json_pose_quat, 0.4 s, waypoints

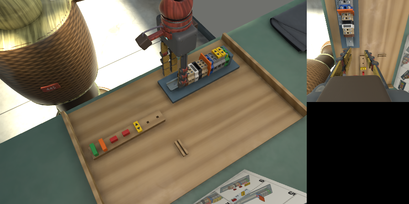R 400 393 151, 2 2 -100, 98 19 3, 46. Camera 738 235 644, -48 12 -87, 33 94 -5
{"arm": {"position": [0.400, 0.393, 0.151], "rotation": [0.002, 0.636, 0.771, 0.015], "gripper": 0.046}}

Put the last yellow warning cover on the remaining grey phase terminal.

{"arm": {"position": [0.452, 0.268, 0.119], "rotation": [-0.002, 0.635, 0.772, 0.005]}}
